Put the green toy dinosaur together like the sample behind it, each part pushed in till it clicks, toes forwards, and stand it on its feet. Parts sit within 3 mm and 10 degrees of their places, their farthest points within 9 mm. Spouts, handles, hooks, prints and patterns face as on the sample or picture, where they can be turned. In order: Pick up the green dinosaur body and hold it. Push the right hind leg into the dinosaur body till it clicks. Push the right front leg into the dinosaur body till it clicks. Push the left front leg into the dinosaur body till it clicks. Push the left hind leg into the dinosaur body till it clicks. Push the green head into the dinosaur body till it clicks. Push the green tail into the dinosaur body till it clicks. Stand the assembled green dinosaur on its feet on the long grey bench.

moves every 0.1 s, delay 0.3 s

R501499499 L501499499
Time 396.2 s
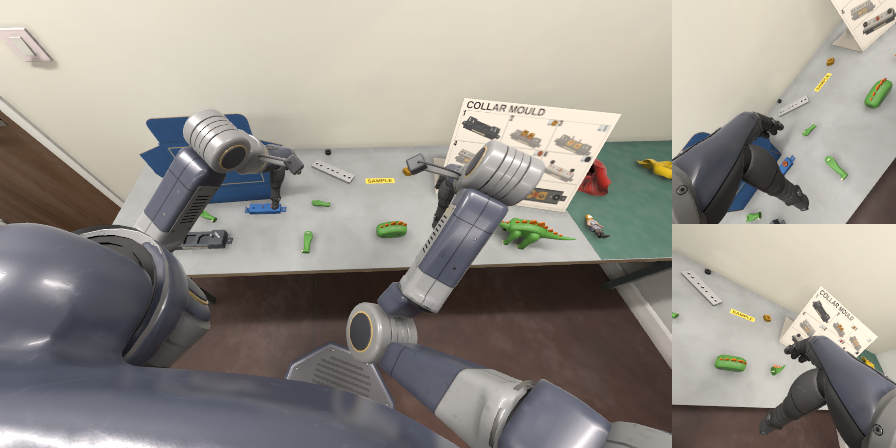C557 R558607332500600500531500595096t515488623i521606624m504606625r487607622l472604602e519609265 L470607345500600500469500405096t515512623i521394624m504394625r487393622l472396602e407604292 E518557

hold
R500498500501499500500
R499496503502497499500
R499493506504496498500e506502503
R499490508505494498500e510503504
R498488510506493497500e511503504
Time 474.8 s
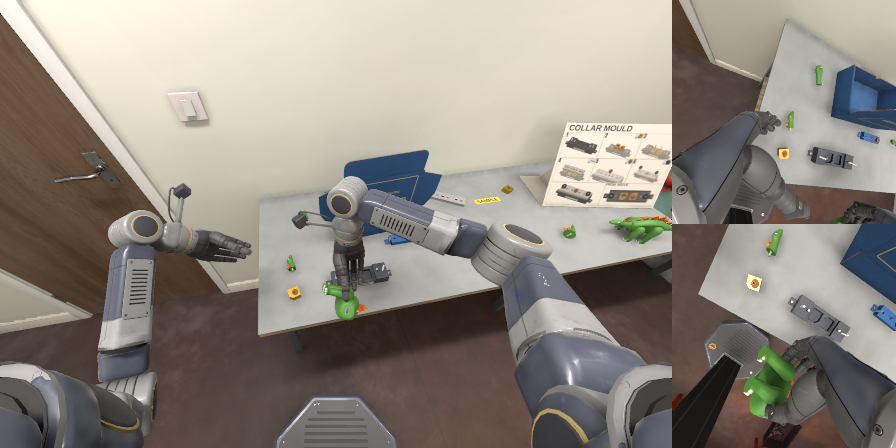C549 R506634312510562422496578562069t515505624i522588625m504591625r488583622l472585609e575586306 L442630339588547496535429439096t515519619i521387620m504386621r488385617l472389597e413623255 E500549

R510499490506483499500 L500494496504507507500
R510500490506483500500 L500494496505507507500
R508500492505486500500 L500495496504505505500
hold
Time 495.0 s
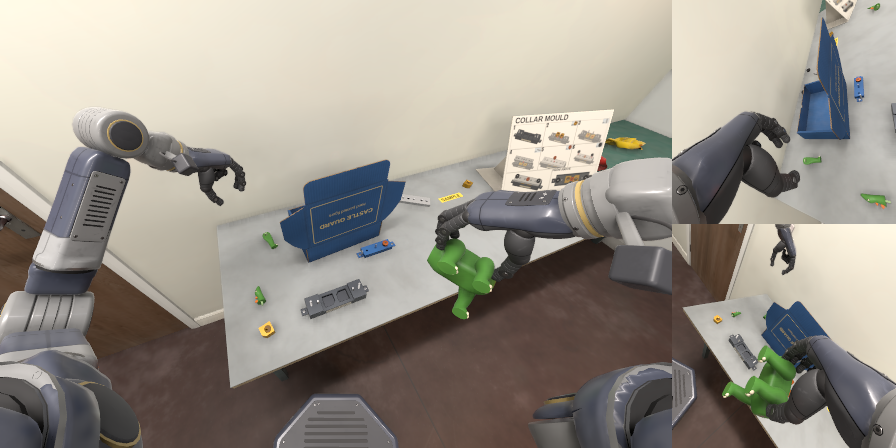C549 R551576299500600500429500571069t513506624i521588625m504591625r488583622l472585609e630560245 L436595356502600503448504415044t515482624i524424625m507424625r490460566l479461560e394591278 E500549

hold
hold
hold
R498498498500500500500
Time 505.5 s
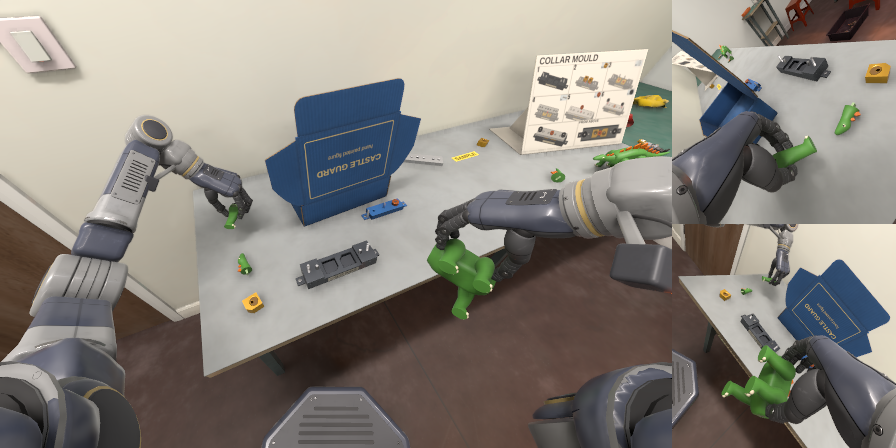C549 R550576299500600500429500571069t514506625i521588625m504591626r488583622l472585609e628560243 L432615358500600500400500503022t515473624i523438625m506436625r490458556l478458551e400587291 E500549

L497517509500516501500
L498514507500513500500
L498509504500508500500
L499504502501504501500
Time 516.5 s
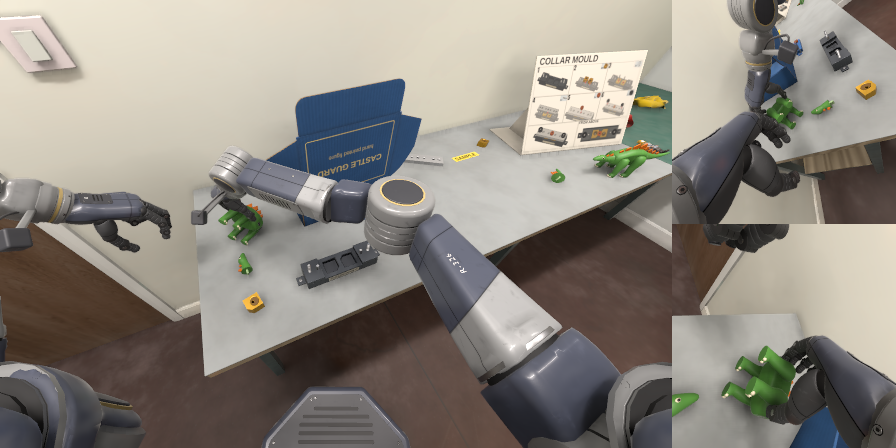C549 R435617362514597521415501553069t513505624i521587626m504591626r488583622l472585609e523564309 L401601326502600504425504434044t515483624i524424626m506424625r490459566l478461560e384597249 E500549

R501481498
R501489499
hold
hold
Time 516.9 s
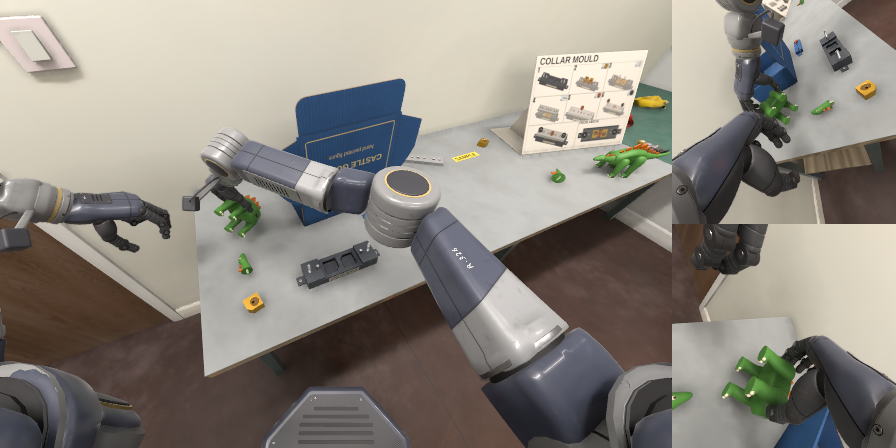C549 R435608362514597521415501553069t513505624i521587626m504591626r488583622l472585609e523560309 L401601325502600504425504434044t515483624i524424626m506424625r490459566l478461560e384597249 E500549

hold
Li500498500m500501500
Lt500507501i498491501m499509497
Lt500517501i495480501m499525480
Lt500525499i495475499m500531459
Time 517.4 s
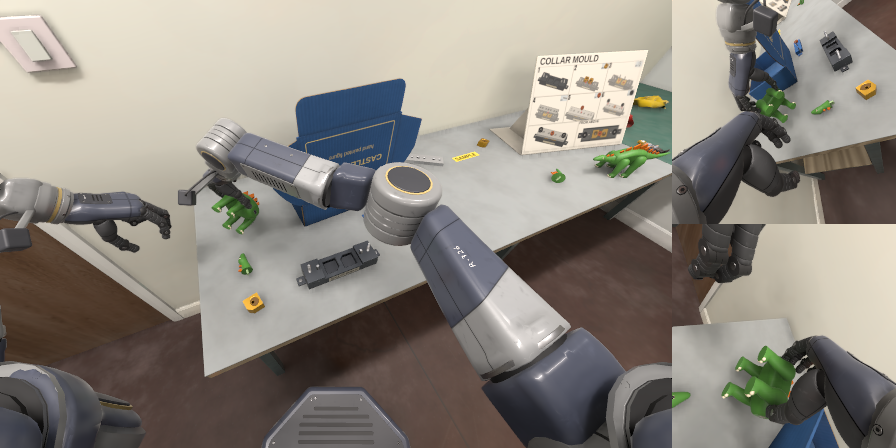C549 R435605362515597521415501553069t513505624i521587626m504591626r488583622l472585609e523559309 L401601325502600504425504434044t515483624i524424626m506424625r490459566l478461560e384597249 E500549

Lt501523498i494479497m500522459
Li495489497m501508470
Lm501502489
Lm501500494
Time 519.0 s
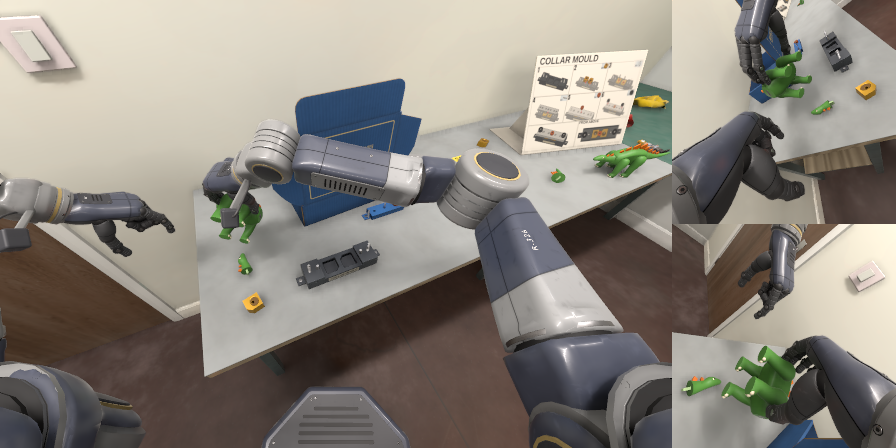C549 R446590341488594532405480524069t513505624i521587626m504591626r488583622l472585609e553557315 L401601325502600504425504434049t515498625i515412625m506457574r490459566l479461559e384597249 E500549

R521483479502485511500 L508490500498502496500e496491505
R521484480501485511500 L513483501496504493500e492482507
R520485482501484510500 L519476501494505489500e491477512
R520487485500484510500 L523471502492506486500e491474515
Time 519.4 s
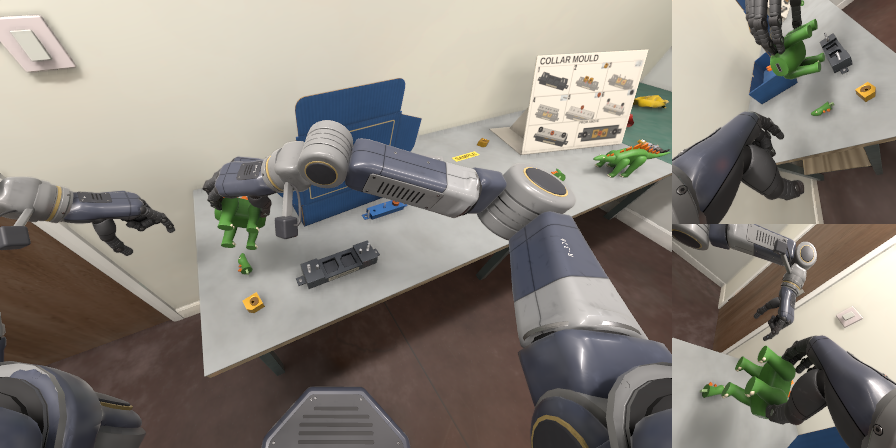C549 R454582330466589530406465499069t513505624i521587626m504591626r488583622l472585609e570562313 L402600325503600503425505435047t515496625i515411625m506457575r490460566l479460559e384597249 E500549

R521489488499485511500 L525470503491507485500e493475518
R521489489499485511500 L526472503492507485500e495477517
R520490489499484511500 L526475502492507485500e499484518
R520492491498484511500 L525478502491507485500e504493521
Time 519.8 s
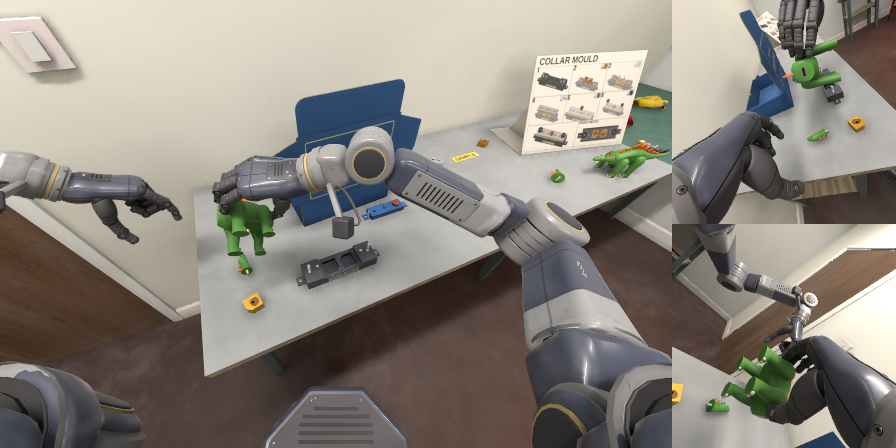C549 R462577323447582520416451478069t513505624i521587626m504591626r488583622l472585609e581574308 L411589326521597492421512440047t515496625i515411625m506457575r490460567l479461560e380588254 E500549

R520494495497484511500 L525482502491507485500e508501522
R520496499497484510500 L526485503492507485500e509503521
R520498501496484510500 L526487503491507485500
R519500502496485509500 L526489502491507485500
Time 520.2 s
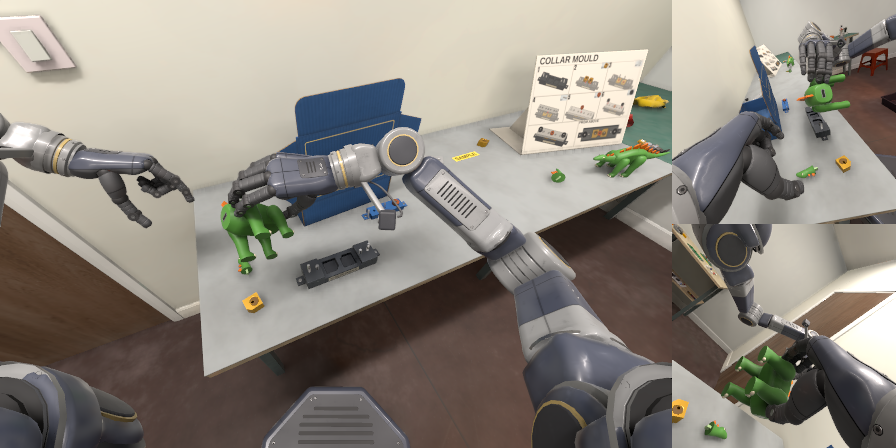C549 R471572318431572504432437461069t513505624i521587626m504591626r488583622l472585609e583589302 L422578327541588476418523447047t515496625i515411625m506457575r490460567l479460560e379580262 E500549

R518501503496485509500 L526491502492507485500
R516500503496487508500 L527493502492507485500
R512500502497490506500 L527495502491506485500
R507499501498494504500 L527497502491506485500
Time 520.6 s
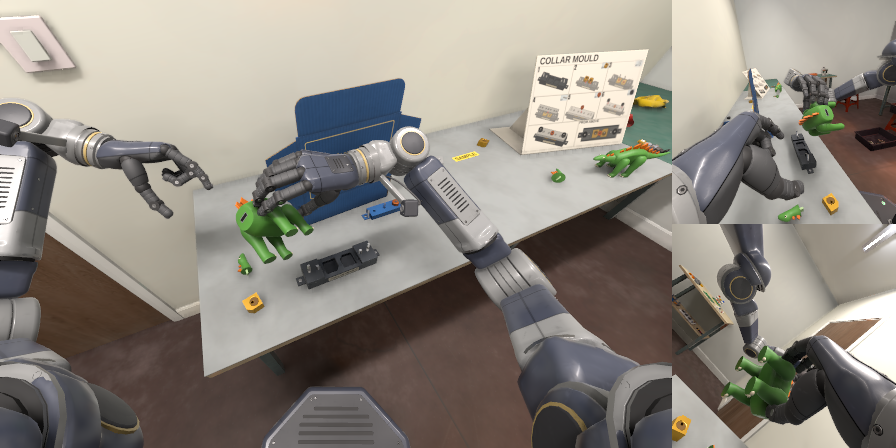C549 R479572318422561484453427451069t513505624i521587626m504591626r488583622l472585609e579597299 L434572328556573460420535452047t515496625i515411625m506457575r490460567l479460560e384582271 E500549

R503499499 L527499502492507485500
L527502501492507485500
L527506501491507485500
L527509502491507485500
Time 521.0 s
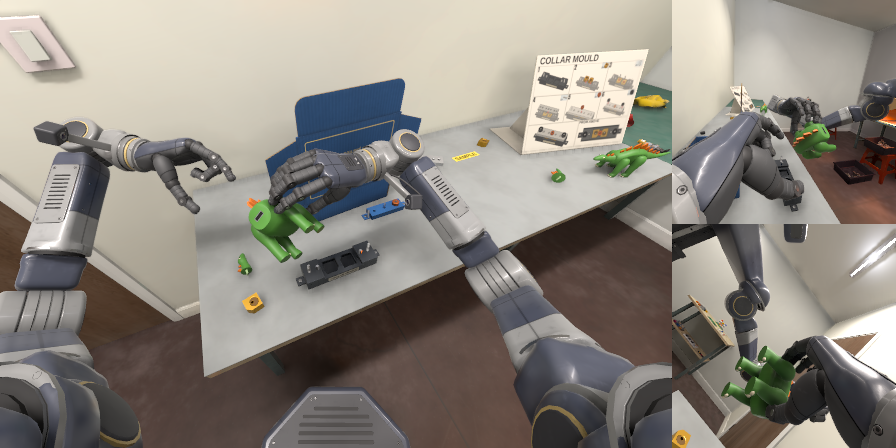C549 R483571319420553471466421449069t513505624i521587626m504591626r488583622l472585609e575599299 L446570329565552445424547455047t515496625i515411625m506457575r490460567l479460560e391589277 E500549

L527511502492506486500
L523509501493505488500
L517506500495504491500
L510504500497503495500
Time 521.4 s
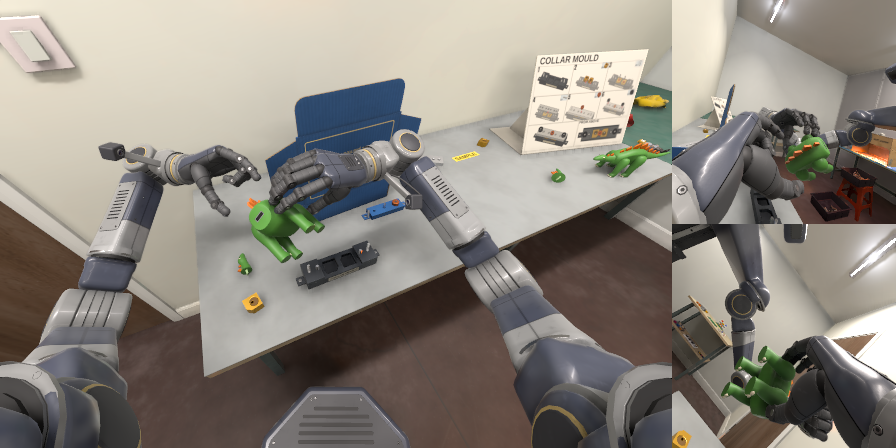C549 R483571319421553471465421449069t513505624i521587626m504591626r488583622l472585609e575599299 L458572330568528432432558456047t515496625i515411625m506457575r490460567l479460560e400599282 E500549

L504501499499501498500
hold
hold
hold
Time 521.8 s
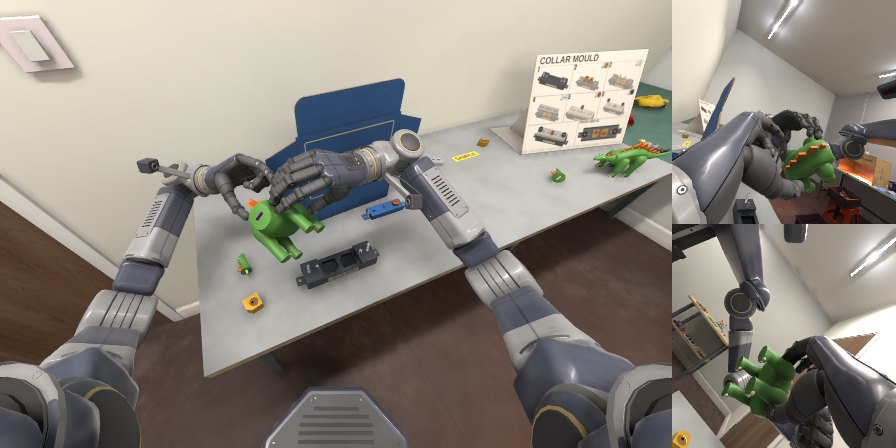C549 R483571319421553471465421449069t513505624i521587626m504591626r488583622l472585609e575599299 L464574330566515427436563455047t515496625i515411625m506457575r490460567l479460560e407604283 E500549

hold
hold
R500500499
hold
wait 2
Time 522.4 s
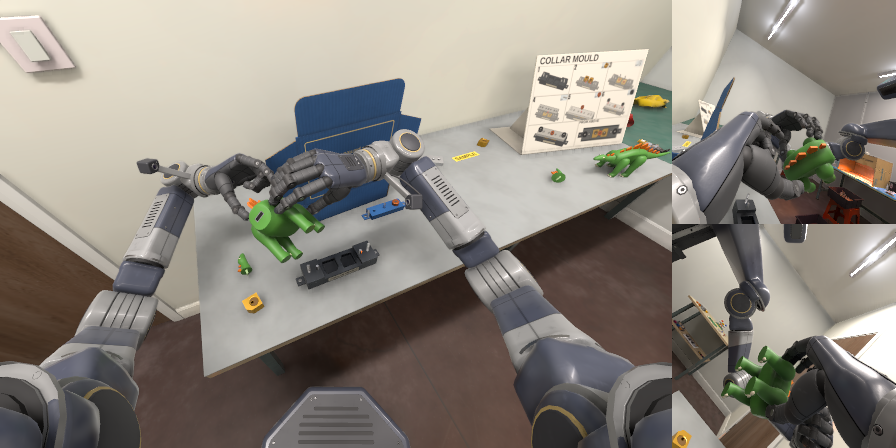C549 R483571319421553471465421449069t513505624i521587626m504591626r488583622l472585609e575599299 L464574330567515427437563455047t515496625i515411625m506457575r490460567l479460560e407604283 E500549

L505500495
L509501489500500499500e499505493
L513503484
L516504481499499499500
L516503482
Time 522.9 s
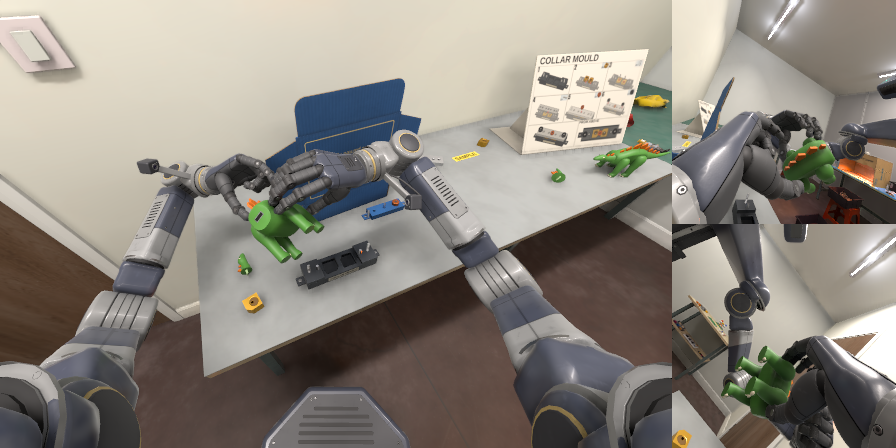C549 R482572319421553471465421449069t513505624i521587626m504591626r488583622l472585609e575599299 L465574329567515427436563455047t515496625i515411625m506457575r490460567l479460560e407605283 E500549

L513502485
L510501489
L507501492
hold
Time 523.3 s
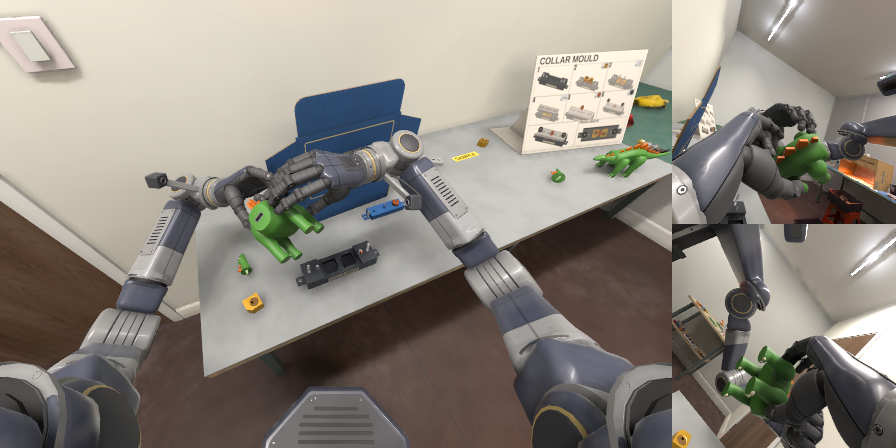C549 R482572319421553471465421449069t513505624i521587626m504591626r488583622l472585609e575599300 L471576322568514427438563454047t515496625i515411625m506457575r490460567l479460560e408611277 E500549

hold
Rt500524498i500486499m500493499
Lm500500499
Lt500497500i500505500
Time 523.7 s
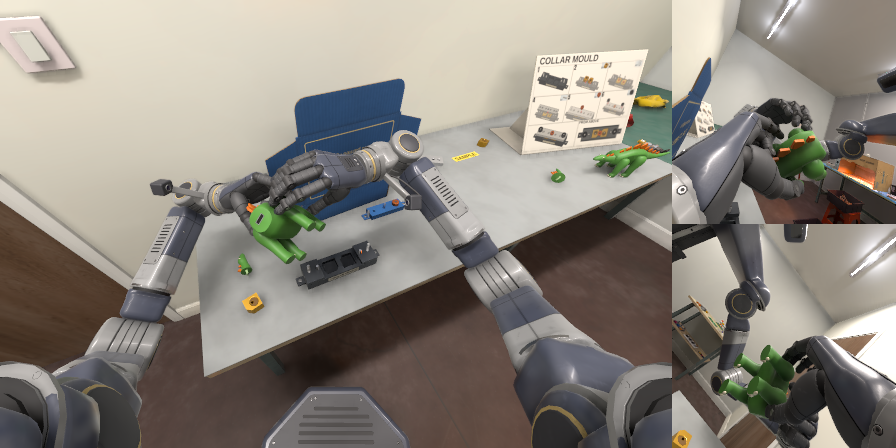C549 R482572319421553471465421449069t514505624i521587626m505590626r488583622l472585609e575599300 L474576319568514428438563454047t515496625i515411625m506456575r490460567l479460560e409613275 E500549

Lt500496500i500506500
Li500506500
Lt500496500i500506500
Lt500497500i500506500
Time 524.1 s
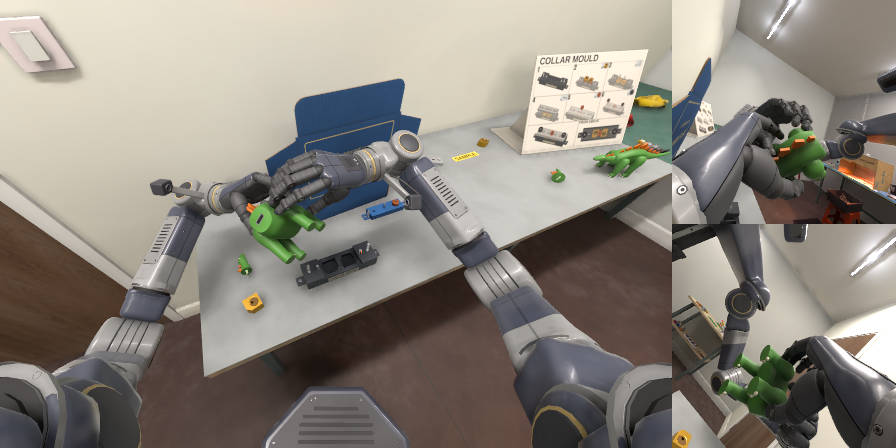C549 R482572319421553471465421449069t514505624i522587626m505590626r488583622l472585609e575599300 L474576319568514428438563454045t515495625i515413625m506456574r490460567l479460560e409613275 E500549

Lt500497500i500505500
Lt500497500i500505500
Lt500497500i500505500
Lt500496500
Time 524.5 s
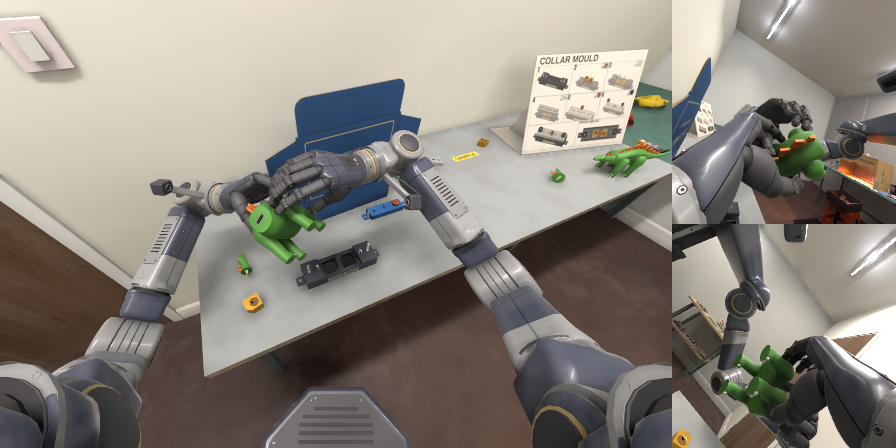C549 R482572319421553471465421449069t514505624i522587625m505590626r488583622l472585609e575599300 L474576319568514427438563454037t515490625i515421625m506456574r490460567l479460560e409613275 E500549

Lt500496500i500505500
Lt500496500i500504500
Lt500495500i500504500
Lt500495500i500499500
Lt500499500i500501500
Lt501483497i502517496m500500499r500500498l500500498
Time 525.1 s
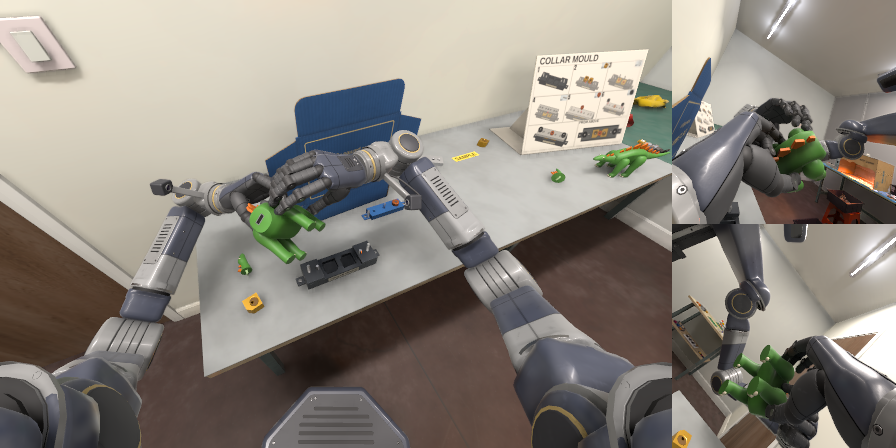C549 R482572319421553471465421449069t514505624i522587625m505590626r488583622l472585609e575599300 L474576319568514428438563454028t515485625i515427625m506456574r490460567l479460560e409613275 E500549

Lt503467490i505533488m500500497r500500497
Lt504456483i507542480l501500497
Li505541481m500500497r500500497
Lt503456483i503541480m500500497r500500497l501499497
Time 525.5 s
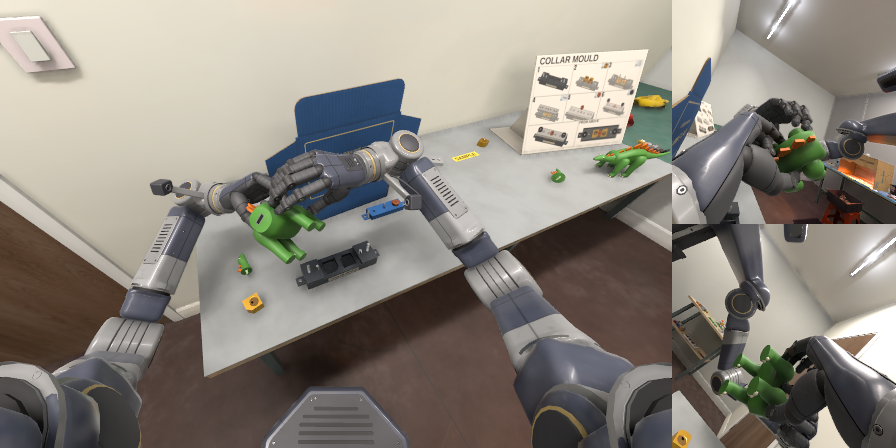C549 R482572319421553471465421449069t514505624i522587625m505590626r488583622l472585609e575599300 L474577319568514428438563454025t515482625i515429625m506456574r490460566l479460559e409613275 E500549

Lm500500497
Lm500500497r500500497l500500498
Rt501518500i499489500m500494500 Lm500500497r500500497l500500498
Rt500506500i500496500m500498500
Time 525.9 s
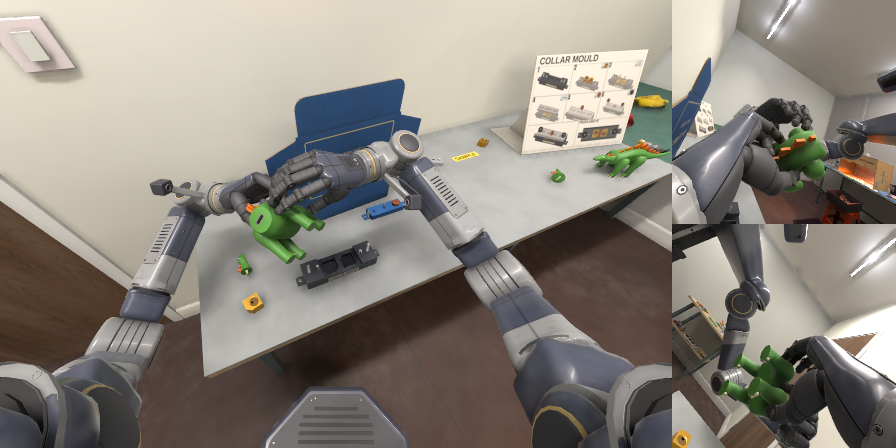C549 R482572319421553471466421449069t513505624i522587625m505591626r488583622l472585609e575599300 L474576319567514427438563454024t516481625i516430625m506455571r490460562l479460556e409613275 E500549

Rt500499500i500501500m500501500r500501500l500501500 Lm500500497r500499497l500499498
Rt500498500i500503500m500502500r500503500l500503500
Rt500498500i500504500m500504500r500504500l500504500
Rt500497500i500505500m500505500r500505500l500505500 Lm500500498r500499499l500499498
Rt501489500i500510500m500510500r500516500l500513496
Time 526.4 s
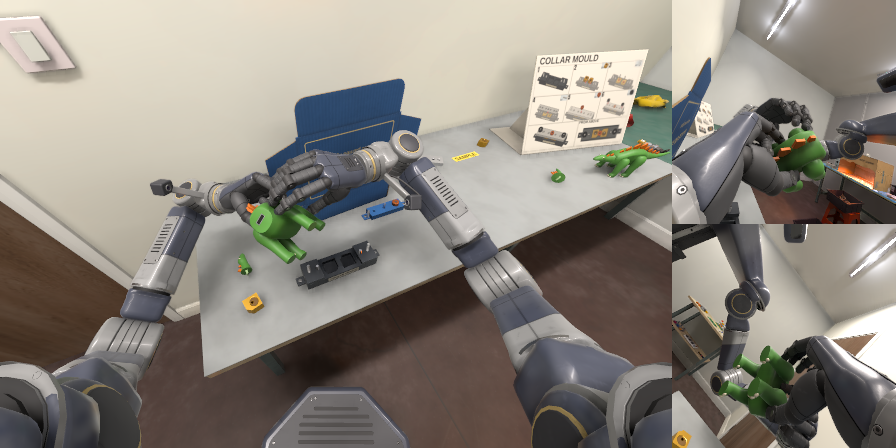C549 R482572319420553471466421449072t513503624i522588625m505591626r488583621l472585609e575599300 L474577319567514427438563454025t515481625i516430625m506454567r490459558l478459553e409613275 E500549

Rt502489500i499509500m500506500r500514500
Rt502494500 Lm500501498r499499499
Rm499500499
Rt501502500
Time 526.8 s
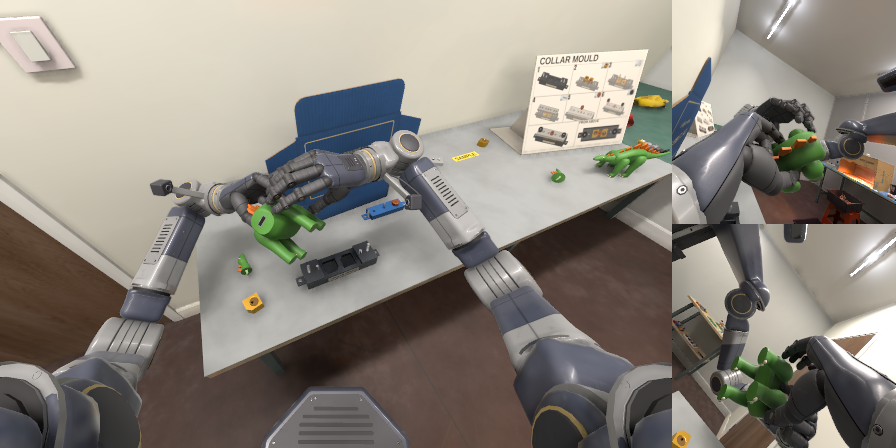C549 R482572319420553471466421449088t513495624i522597626m505599626r488595622l472595607e575599300 L474577319568514428438563454025t515481624i516429625m506453565r490458557l478458551e409613275 E500549

R503498500
R507495501
R513491503
R519488505e509490503
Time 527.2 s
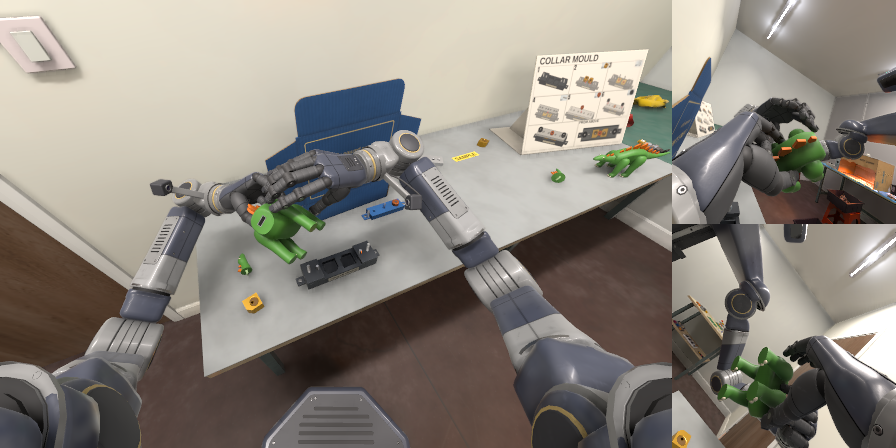C549 R483572319420553471465421449093t515493624i521601625m504600625r488601622l472600605e575599299 L474577319568514428438563454024t515481624i516429625m506454563r490458556l478458551e409613275 E500549

R524484507
R525483508
R521486506 Lt507457483m500500499r500499499
R515489504
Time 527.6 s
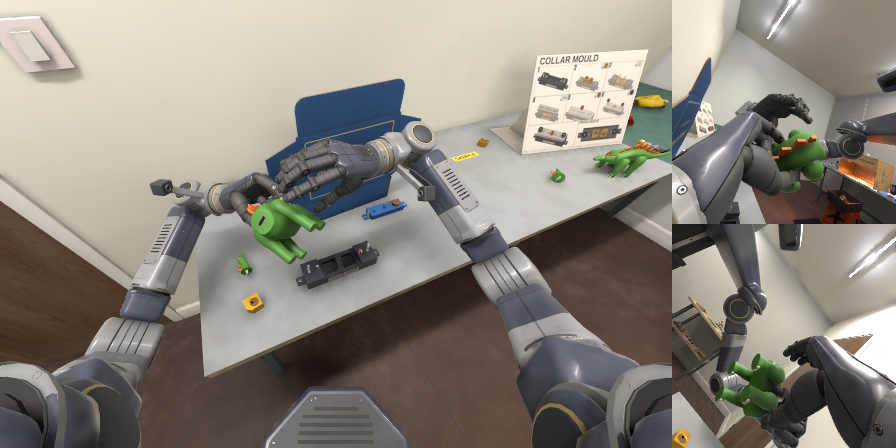C549 R489567321420553471465421449093t515493624i521601625m504601625r488601622l472600605e578597300 L474577319568514428438563454024t515481624i516429625m506454563r490458556l478458551e409613275 E500549

R508494501
hold
hold
hold
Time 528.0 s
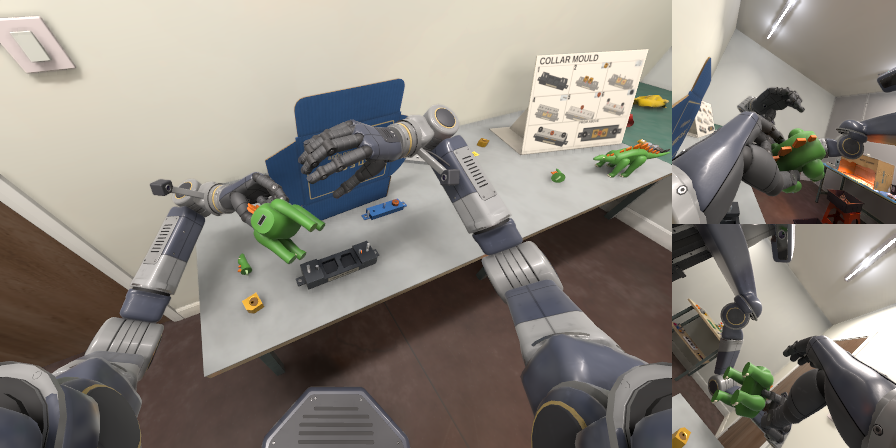C549 R497562324420553471465421449093t515493624i521601625m504601625r488601622l472600605e581593301 L474577319568514428438563454024t516481625i516429625m506454563r490457556l478458551e409613275 E500549

hold
Rt500499500i501501500m501501500r500492500l500499501
Rt500497500i502503499m501503500r500465494l502480505
Rt500496499i502505499m502505500r501445472l506451495
Rt500496499i502504499m502505500r502450449l508441469
Rr502473455l505461452
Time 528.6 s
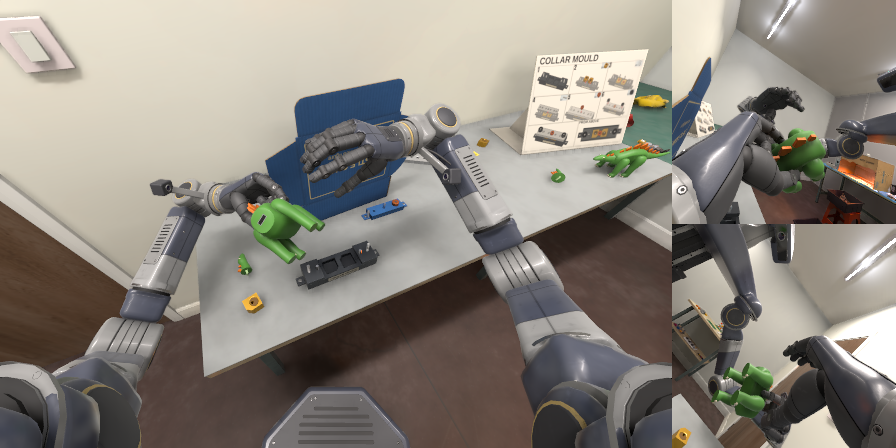C549 R497562324420553471465421449094t515492624i522601625m504601625r488596622l472599605e581593301 L474577319568514428438563454024t516481625i515429625m506454562r490457556l478458551e409613275 E500549

Rl501486461
Rr501500491l500501483
Rr500501496l501500497
R500499499t500514502i500492501m500491500r500501496l500501497 L498500499500499501500
